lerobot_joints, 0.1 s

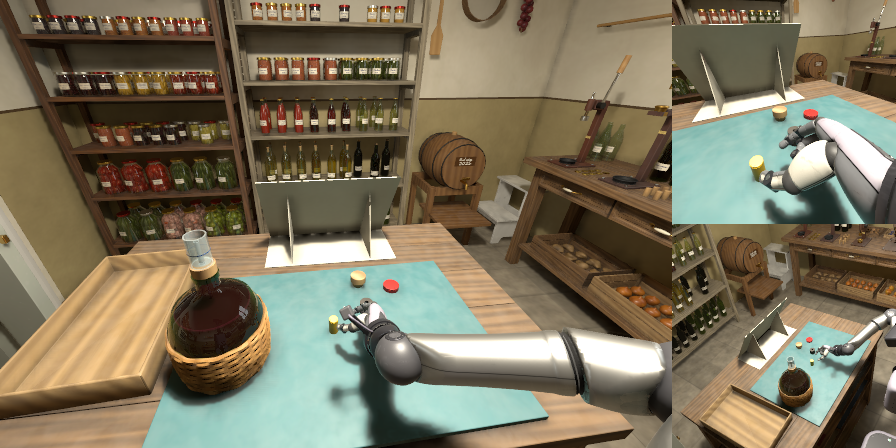R joints 119 58 50 125 27 55 -19, 553 -128 74, 56 55 -61, 69 -72 -1, 24, tips 13 14 105, 13 64 105, 5 37 63, -8 34 56. Torso joints 656. Base. Camera 140 -20 537, 86 -17 -48, -19 -98 0
{"j1.pos": 119.5, "j2.pos": 58.2, "j3.pos": 49.5, "j4.pos": 125.5, "j5.pos": 26.5, "j6.pos": 55.1, "j7.pos": -19.4, "grip.pos": 30, "thumb_x.pos": 13.1, "thumb_y.pos": 14.2, "thumb_z.pos": 104.7, "index_x.pos": 12.7, "index_y.pos": 64.4, "index_z.pos": 105.2, "middle_x.pos": 5.4, "middle_y.pos": 36.9, "middle_z.pos": 62.6, "ring_x.pos": -8.2, "ring_y.pos": 33.8, "ring_z.pos": 55.8, "t1.pos": 656.5, "forward.pos": 0.0, "left.pos": 0.0, "turn_left.pos": 0.0}

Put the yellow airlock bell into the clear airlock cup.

{"j1.pos": 117.8, "j2.pos": 56.4, "j3.pos": 49.8, "j4.pos": 123.9, "j5.pos": 25.5, "j6.pos": 54.9, "j7.pos": -17.9, "grip.pos": 29, "thumb_x.pos": 13.1, "thumb_y.pos": 14.3, "thumb_z.pos": 104.7, "index_x.pos": 12.7, "index_y.pos": 64.5, "index_z.pos": 104.9, "middle_x.pos": 5.4, "middle_y.pos": 36.9, "middle_z.pos": 62.8, "ring_x.pos": -8.2, "ring_y.pos": 33.9, "ring_z.pos": 56.1, "t1.pos": 656.4, "forward.pos": 0.0, "left.pos": 0.0, "turn_left.pos": 0.0}
